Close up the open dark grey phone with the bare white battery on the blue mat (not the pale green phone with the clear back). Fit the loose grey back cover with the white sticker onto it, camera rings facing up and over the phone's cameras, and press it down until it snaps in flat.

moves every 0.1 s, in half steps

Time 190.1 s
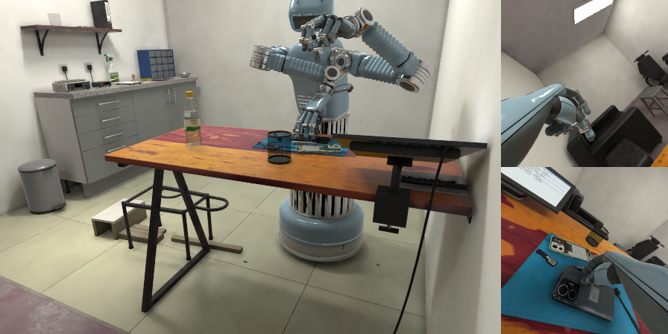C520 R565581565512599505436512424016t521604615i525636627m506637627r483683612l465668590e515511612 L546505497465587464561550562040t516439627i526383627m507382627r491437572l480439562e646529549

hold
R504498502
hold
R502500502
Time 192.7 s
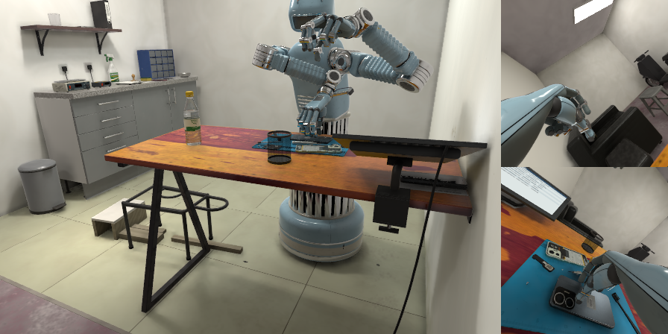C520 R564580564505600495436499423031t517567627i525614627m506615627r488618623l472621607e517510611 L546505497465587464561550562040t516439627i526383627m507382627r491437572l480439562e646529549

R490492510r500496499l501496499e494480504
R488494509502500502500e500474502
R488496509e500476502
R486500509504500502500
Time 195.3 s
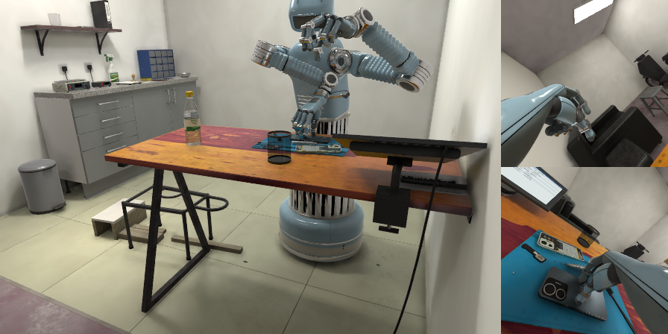C520 R559583567502600497433499425031t517566626i525613627m506614627r488614622l472617606e517507612 L546505497465587464561550562040t516439627i526383627m507382627r491437572l480439562e646529549

R500508502502502498500t499498500
R500508502502504498500
R500510502502504498500t500498500i500502501
R500510502502504498500m500502501
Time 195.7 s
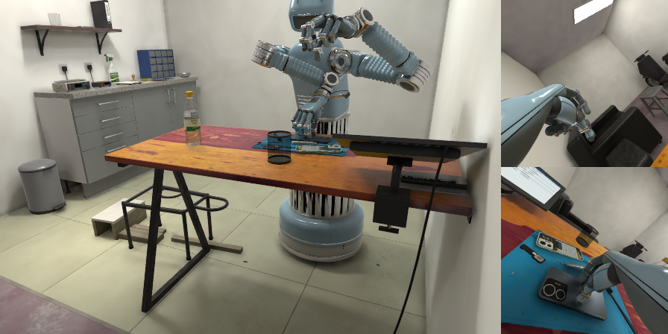C520 R559583567502600497432499427032t516565627i525613628m507614627r488614622l472617606e517508611 L546505497465587464561550562040t516439627i526383627m507382627r491437572l480439562e646529549

Rt500499500i500503501
hold
Ri499503501m499502501
hold
R500510502502500500500
R500510502498500502500m500501501
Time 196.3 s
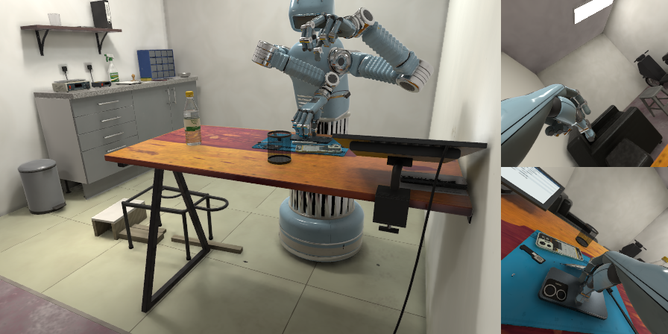C520 R559583567502600497431499428033t516565627i524614627m506615627r488614622l472617606e518508611 L546505497465587464561550562040t516439627i526383627m507382627r491437572l480439562e646529549

R500510504496500502500
R500510504498502502500
R500510502500504500500
Ri501502500m500500501
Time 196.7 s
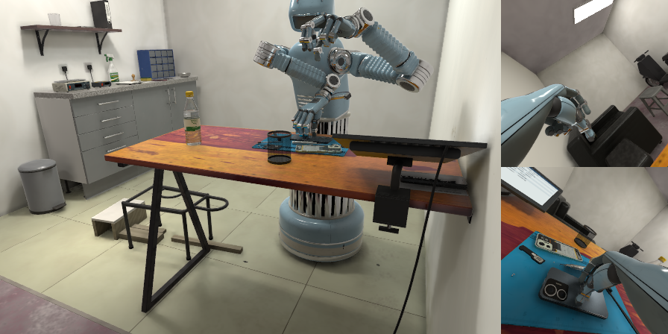C520 R559583567500600494430496429033t516565627i524614628m506615627r488614622l472617606e519508611 L546505497465587464561550562040t516439627i526383627m507382627r491437572l480439562e646529549

R498508502502504498500
hold
Rm500499501
Rm501499502
Rt500499500
Ri500500501m500499502
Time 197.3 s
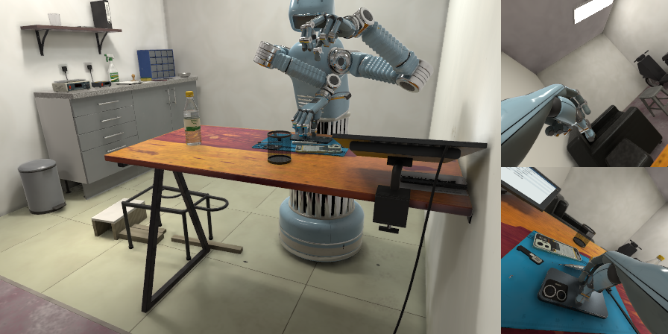C520 R559583567500600494429496430034t516564627i525616628m507614627r488614622l472617606e519508611 L546505497465587464561550562040t516439627i526383627m507382627r491437572l480439562e646529549

Ri500499500
R502510502502502500500
R502510502502504500500t501499500
R500508502502504498500i499499500
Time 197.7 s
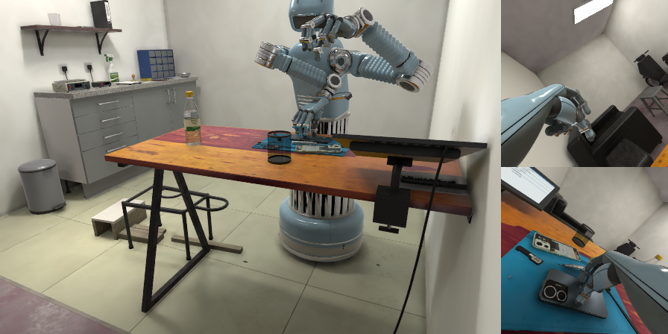C520 R559583567499600494428495431034t516564627i525615628m507614627r488614622l472617606e520509610 L546505497465587464561550562040t516439627i526383627m507382627r491437572l480439562e646529549

hold
Ri500499500
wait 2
R502510504502502498500m499501501
R502510504502504498500
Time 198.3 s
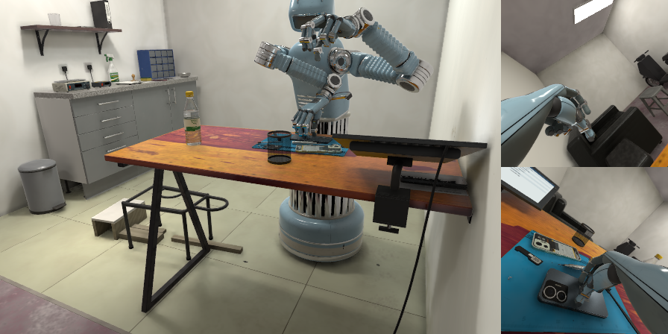C520 R559583567500600494427496432034t516564627i525614628m507614627r488614622l472617606e520509610 L546505497465587464561550562040t516439627i526383627m507382627r491437572l480439562e646529549

R502512504500504498500
R500516502
R500520502502502498500t501500500
R500526504
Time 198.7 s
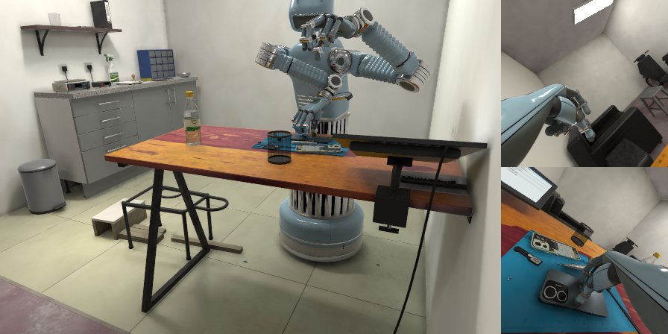C520 R559583567500600494426495433034t516564627i525614627m506614627r488614622l472617606e521510610 L546505497465587464561550562040t516439627i526383627m507382627r491437572l480439562e646529549

R502528504
R502532504
hold
Ri499500501m500500503
hold
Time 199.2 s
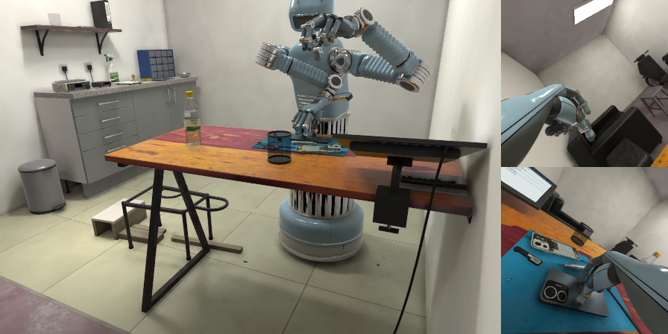C520 R559584567500600493426495433034t516564627i525614627m506614626r488614622l472617606e521510610 L546505497465587464561550562040t516439627i526383627m507382627r491437572l480439562e646529549

Rt501500500
R500530504m501500503
R500518504
R500504504
R502490504m500501503
R502476502
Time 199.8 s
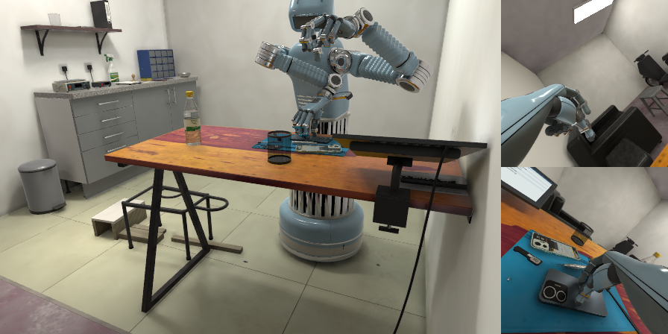C520 R559583568500600495426497433034t517564627i524614628m507614629r488614622l472617606e521509610 L546506497465587464561550562040t516439627i526383627m507382627r491437572l480439562e646529549

R500460502t499500500i501500500e498466504
R500454502m500499498
R500470502
hold
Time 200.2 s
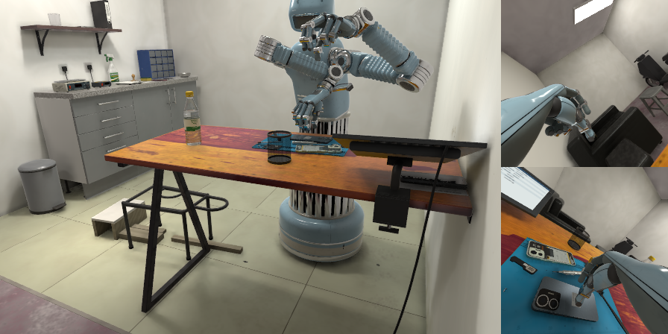C520 R559575568500600495426497433033t516564627i525614628m507614628r488614622l472617606e520503611 L546505497465587464561550562040t516439627i526383627m507382627r491437572l480439562e646529549

hold
hold
R498486500t500494501i500506500m500506500r500506500l500506500
R496470502t500482501i500518500m500518500r500517501l500515500
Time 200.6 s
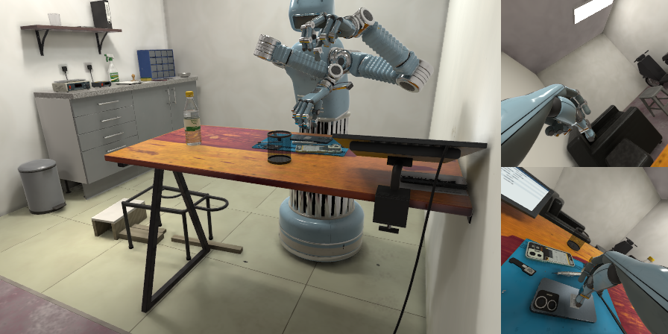C520 R559573568500600495426497433040t516561627i525617628m507617628r488618622l472621607e520502611 L546505497465587464561550562040t516439627i526383627m507382627r491437572l480439562e646529549

R490454506t501477500i500526499m500525500r500523502l500528500e490462510
R482446507t500473501i500534499m500530500r500532501l499535493e483450515
R473444511t500475499m500521498r500526499l500520497e481434523
R465450514t500481498m500516499e482418531 Le500500500
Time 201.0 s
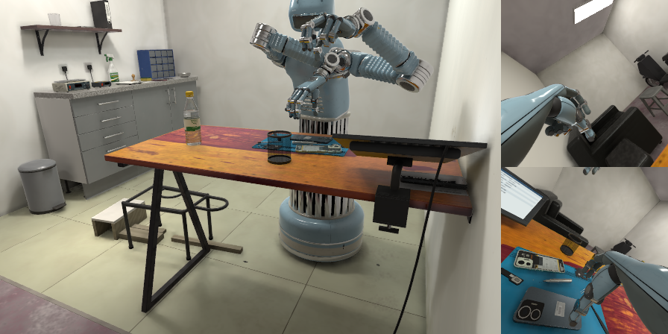C520 R554561570501600495426497433105t516530628i525653627m507650627r488653624l472656603e516491615 L546505497465587464561550562040t516439627i526383627m507382627r491437572l480439562e646529549

R463460514t500487498l501499501e484424533
R467470512e487444529
R475478511t500497499e487462523
R482486509
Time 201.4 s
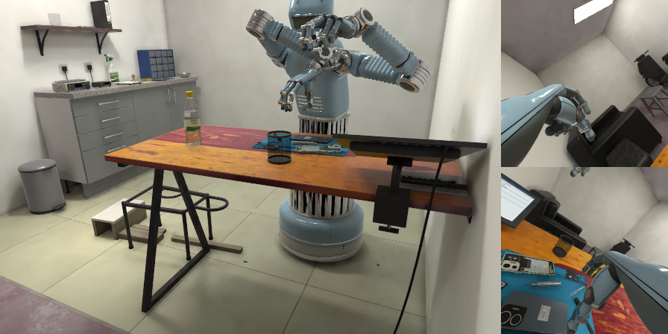C520 R548555572501600495426497433108t516522627i525655627m507656627r488656623l472655603e513478621 L546505497465587464561550562040t516439627i526383627m507382627r491437572l480439562e646529549

R488494503
hold
hold
hold
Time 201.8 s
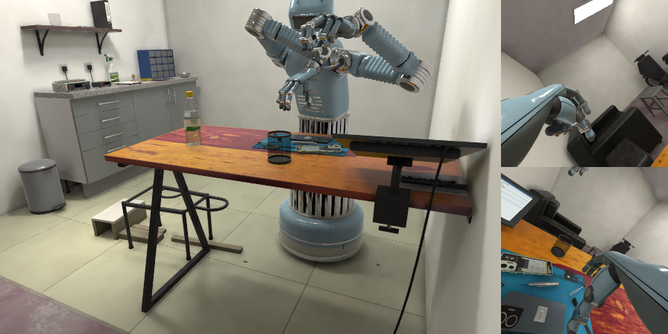C520 R547555572501600495426497433108t516521626i525655627m507656627r488656623l472656603e512477622 L546505497465587464561550562040t516439627i526383627m507382627r491437572l480439562e646529549

hold
hold
hold
hold
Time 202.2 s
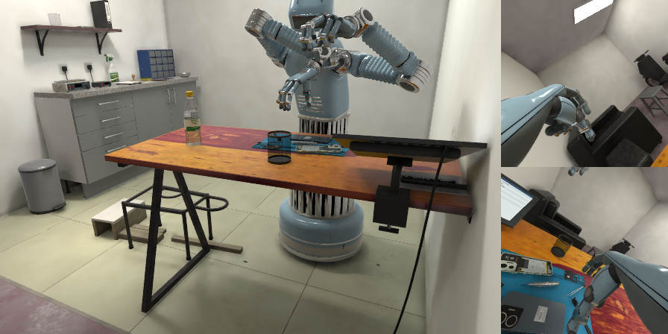C520 R547555572500600495426497433108t516521626i525655627m507656627r488656623l472656603e512477622 L546505497465587464561550562040t516439627i526383627m507382627r491437572l480439562e646529549

hold
hold
hold
hold
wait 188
done
